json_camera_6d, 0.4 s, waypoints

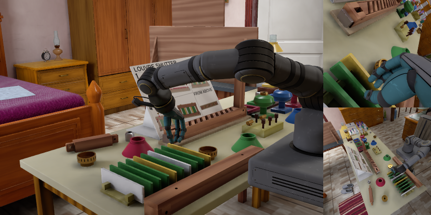R 41 99 1158, 4 99 12, 69 -11 72, 13, tips 13 26 104, 20 52 106, 5 52 105. Base. Camera 479, -3 -97 -25
{"arm": {"position": [0.041, 0.099, 1.158], "rotation": [-0.725, -0.055, 0.687, 0.688, -0.113, 0.717], "gripper": 0.013, "thumb": [0.013, 0.026, 0.104], "index": [0.020, 0.052, 0.106], "middle": [0.005, 0.052, 0.105]}, "base": [0.000, 0.000, 0.000]}

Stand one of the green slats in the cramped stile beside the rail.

{"arm": {"position": [0.040, 0.124, 1.128], "rotation": [-0.703, -0.158, 0.693, 0.711, -0.195, 0.676], "gripper": 0.013, "thumb": [0.013, 0.027, 0.105], "index": [0.020, 0.053, 0.106], "middle": [0.005, 0.052, 0.106]}, "base": [0.000, 0.000, 0.000]}
